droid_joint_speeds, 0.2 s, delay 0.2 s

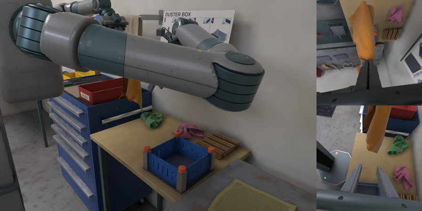R joints 71 53 -65 128 100 -73 -25, 465 -119 1175, -6 55 -83, 99 11 1, 42. L joints 102 58 -86 136 -76 50 1, 453 83 1302, 14 -70 -71, 98 20 0, 2. Torso joints 877. Base. Camera -32 -847 1428, 54 77 -36, 82 -57 1

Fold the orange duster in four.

[-0.49, 0.11, -0.06, 0.04, -0.32, 0.77, 0.04, 0.67, 0.02, -0.19, -0.13, 0.00, -0.58, 0.00, 0.73, 1.00, -0.002, 0.000, 0.000, 0.00]
